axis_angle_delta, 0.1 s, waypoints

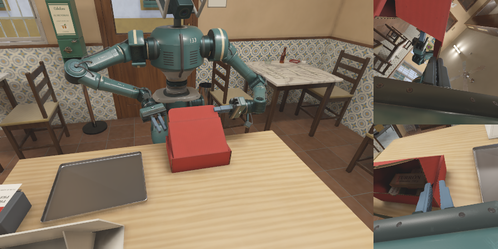R 414 -141 973, 86 30 -41, 30 -95 -5, 15. L 410 104 1039, 2 -100 -1, 50 0 87, 2. Base. Camera 1172 -192 1474, -83 18 -54, 20 98 1

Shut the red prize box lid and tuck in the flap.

right position: 0.6 -1.1 -0.2; rotation: -0.14 0.14 0.98 7.8; gripper: 5.5
left position: 0.1 0.2 0.0; rotation: -0.70 -0.05 -0.72 0.1; gripper: 0.0
base: 0.0 0.0 0.0
